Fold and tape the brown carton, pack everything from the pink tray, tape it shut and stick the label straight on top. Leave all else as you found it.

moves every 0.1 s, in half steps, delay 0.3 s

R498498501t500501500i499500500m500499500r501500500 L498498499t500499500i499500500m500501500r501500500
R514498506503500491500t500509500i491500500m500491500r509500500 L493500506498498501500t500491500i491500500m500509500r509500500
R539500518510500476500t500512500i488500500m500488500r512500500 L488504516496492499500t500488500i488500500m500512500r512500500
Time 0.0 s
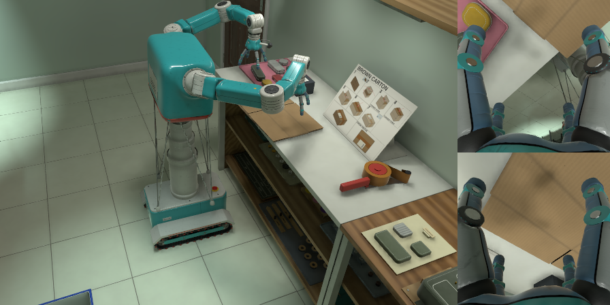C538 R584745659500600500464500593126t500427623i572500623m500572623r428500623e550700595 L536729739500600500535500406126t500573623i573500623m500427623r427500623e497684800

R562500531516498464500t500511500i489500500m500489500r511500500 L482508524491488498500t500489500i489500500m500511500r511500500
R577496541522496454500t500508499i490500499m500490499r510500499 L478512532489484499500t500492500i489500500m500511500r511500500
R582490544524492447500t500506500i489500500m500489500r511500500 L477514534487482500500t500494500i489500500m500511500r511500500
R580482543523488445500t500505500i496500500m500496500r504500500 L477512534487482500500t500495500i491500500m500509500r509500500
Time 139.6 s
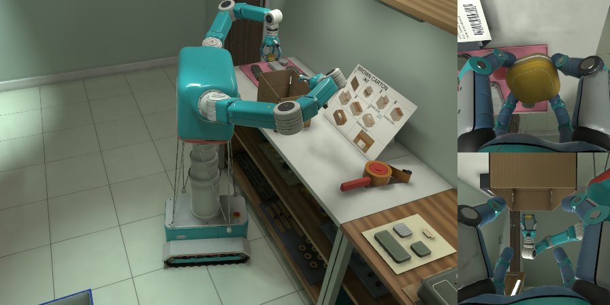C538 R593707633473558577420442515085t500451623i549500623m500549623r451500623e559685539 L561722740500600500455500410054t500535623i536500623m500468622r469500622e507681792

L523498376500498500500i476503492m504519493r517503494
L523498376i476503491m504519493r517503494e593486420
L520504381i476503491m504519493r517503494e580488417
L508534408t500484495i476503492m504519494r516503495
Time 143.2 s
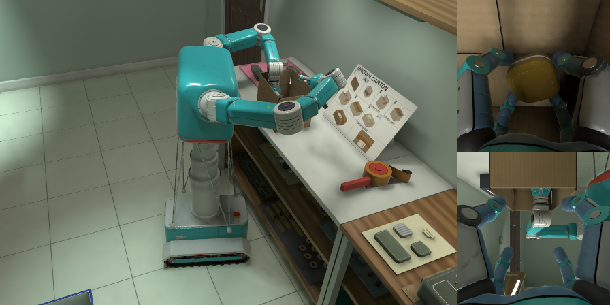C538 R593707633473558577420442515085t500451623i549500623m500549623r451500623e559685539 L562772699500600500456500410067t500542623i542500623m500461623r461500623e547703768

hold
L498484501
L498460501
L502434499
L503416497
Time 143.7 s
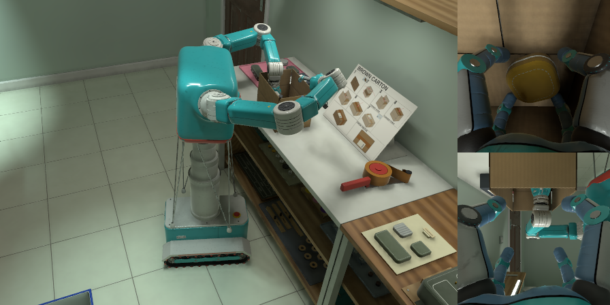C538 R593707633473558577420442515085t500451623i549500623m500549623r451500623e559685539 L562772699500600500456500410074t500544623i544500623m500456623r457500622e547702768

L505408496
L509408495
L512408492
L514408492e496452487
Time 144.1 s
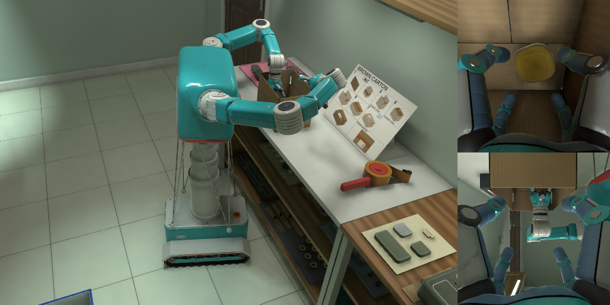C538 R593707633473558577420442515085t500451623i549500623m500549623r451500623e559685539 L562757699500600500456500410075t500544623i544500623m500456623r456500622e545693769

L515408489e497450482
L519410486
L519422486
L514442490
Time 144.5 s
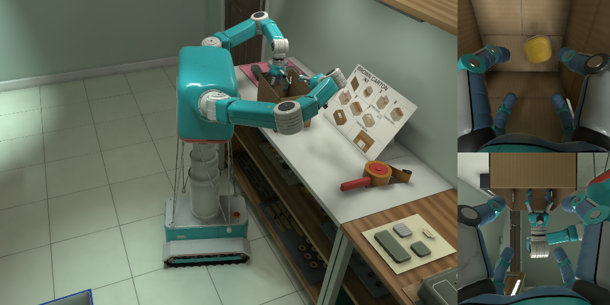C538 R593707633473558577420442515085t500451623i549500623m500549623r451500623e559685539 L566737697500600500456500410075t500544623i544500623m500456623r456500622e544683766

L507464494
L501484498
hold
hold
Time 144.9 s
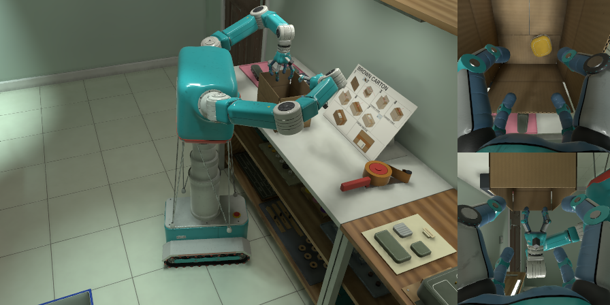C538 R593707633473558577420442515085t500451623i549500623m500549623r451500623e559685539 L569723695500600500456500410075t500544623i544500623m500456623r456500622e545677762

hold
B499500499
B492500489
L498496499 B482500473
B474499466
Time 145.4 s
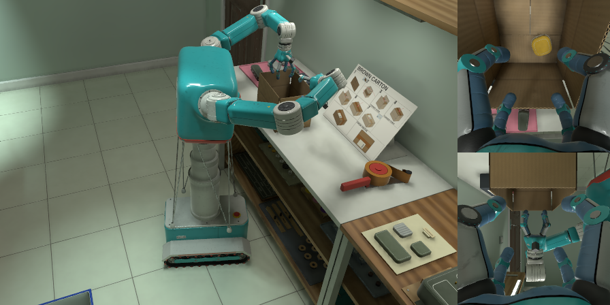C538 R593707633473558577420442515085t500451623i549500623m500549623r451500623e559685539 L569722694500600500456500410075t500544623i544500623m500456623r456500622e545677762

L493494498 B474498466
B482496472
B495495480
B509495476
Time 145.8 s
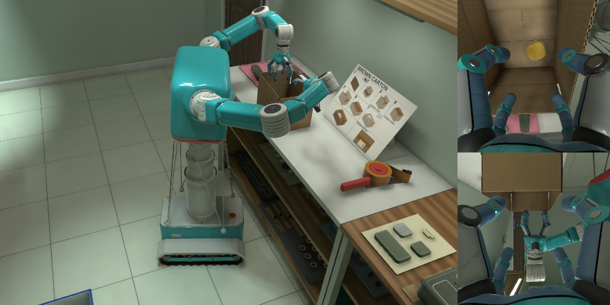C538 R582707625479558579421442522085t500451623i549500623m500549623r451500623e539685532 L563722687500600500449500414075t500544623i544500623m500456623r456500622e544677756

B520495467
B525494467
B521493481
B511492505
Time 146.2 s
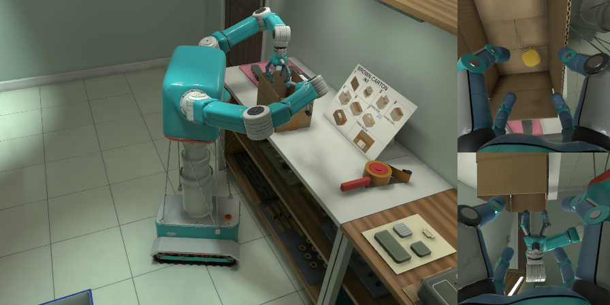C538 R580707616486558580423442528085t500451623i549500623m500549623r451500623e530685527 L566722680500600500442500418075t500544623i544500623m500456623r456500622e557677749

L493494506
R489492505499500498500
hold
R503500497
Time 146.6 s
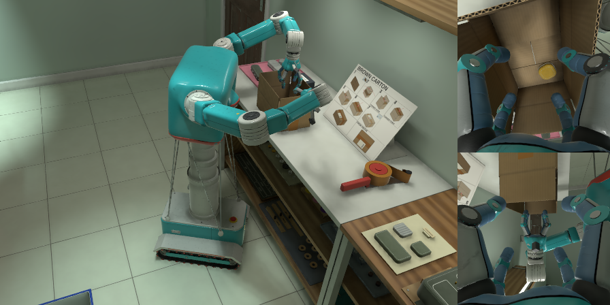C538 R585707610490558581425442532085t500451623i549500623m500549623r451500623e531685524 L575722675500600500438500422075t500544623i544500623m500456623r456500622e565677746

L501500502
hold
hold
hold
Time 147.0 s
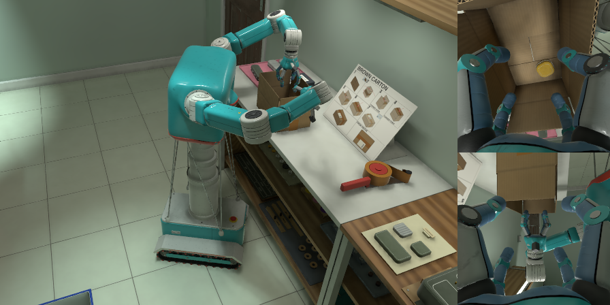C538 R585707610490558581425442532085t500451623i549500623m500549623r451500623e531685525 L575722674500600500438500422075t500544623i544500623m500456623r456500622e565677746

hold
L500498535500502500500 B500500500
L503500572500506500500
L504502603500508500500
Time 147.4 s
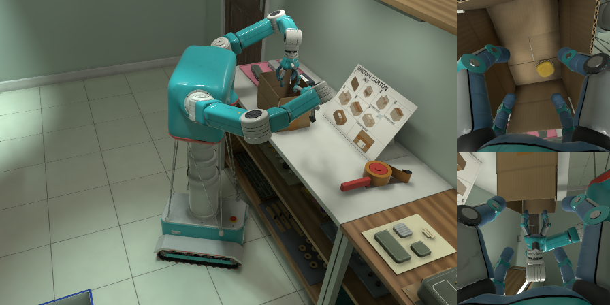C538 R584707610490558581425442532085t500451623i549500623m500549623r451500623e531685525 L575722674500600500438500422075t500544623i544500623m500456623r456500622e565677746

L509504620500510500500
L510504624500510500500
L507502627500510500500
L507502625502510499500
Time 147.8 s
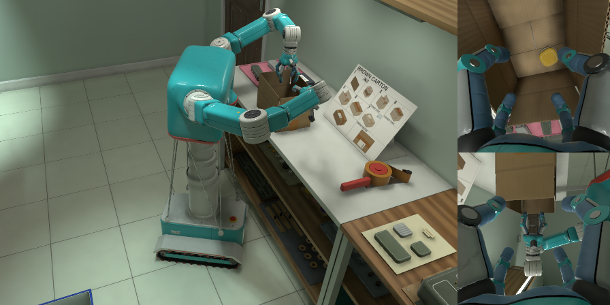C538 R584707610490558581425442532085t500451623i549500623m500549623r451500623e531685525 L576723695500600500434500425075t500544623i544500623m500456623r456500622e556680764

L508504625502510499500
L508502625500510500500
L507498627500510500500
L507498625502510499500
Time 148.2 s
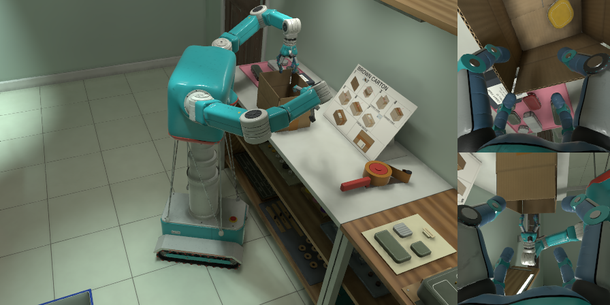C538 R584707610490558581425442532085t500451623i549500623m500549623r451500623e531685525 L579724722500600500428500431075t500544623i544500623m500456623r456500622e538683782

L508498625502512499500
L510498624502512499500
L509498627502510499500
L507500625502510499500
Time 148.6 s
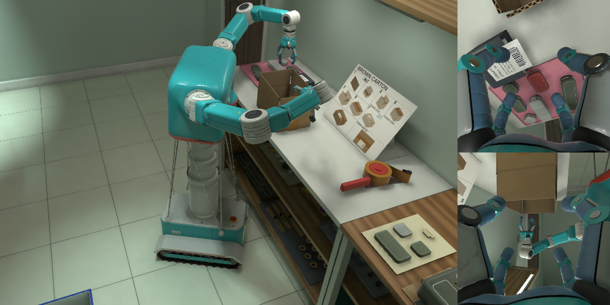C538 R584707610490558581425442532085t500451623i549500623m500549623r451500623e531685525 L581724747500600500424500435075t500544623i544500623m500456623r456500622e521683790

L508508623500510500500
L509526620500510500500
L506542617502510499500
L507552613502510499500
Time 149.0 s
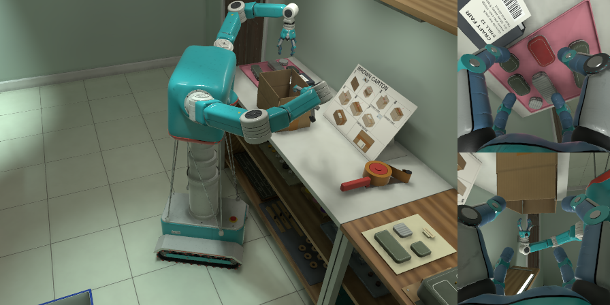C538 R584707610490558581425442532085t500451623i549500623m500549623r451500623e531685524 L583725774500600500419500442075t500544623i544500623m500456623r456500622e513682792

L506554611502510499500
L508556608502510499500
L508556608502510499500e537522497
L508558610502510499500e550528493
